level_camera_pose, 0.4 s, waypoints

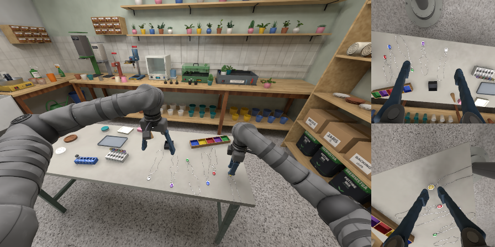R 245 570 408, 0 100 0, -29 0 -96, 26. L -125 416 406, 0 100 0, -98 0 19, 124. Camera 625, 0 56 83, 100 0 0
R561642352500600500471500404026 L469604351500600500402500519124

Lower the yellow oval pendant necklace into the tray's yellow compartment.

R558647354500600500500500400026
